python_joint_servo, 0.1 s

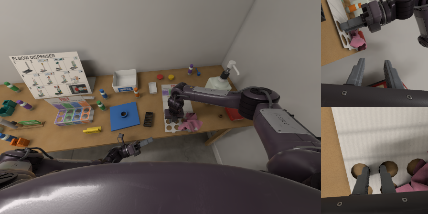R joints 67 21 -99 76 -68 -17 -39, 464 -79 16, 0 0 -100, 6 -100 0, 20. L joints 25 48 -107 85 51 42 -64, 319 55 76, 39 -92 10, -41 -7 91, 35. Torso joints 823. Base. Head 0 57. Camera 125 1 720, 54 0 -84, 0 -100 0
right.servo_j([1.166, 0.364, -1.732, 1.334, -1.179, -0.297, -0.688])
right.gripper.move(0.020)
left.servo_j([0.437, 0.832, -1.872, 1.491, 0.885, 0.730, -1.122])
left.gripper.move(0.035)
torso.move(0.823)
base.move(0.000, 0.000, 0.000)
head.move(0.001, 1.001)

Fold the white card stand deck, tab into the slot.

right.servo_j([1.166, 0.366, -1.732, 1.340, -1.179, -0.300, -0.685])
right.gripper.move(0.014)
left.servo_j([0.436, 0.833, -1.873, 1.492, 0.886, 0.730, -1.124])
base.move(-0.003, 0.000, 0.000)
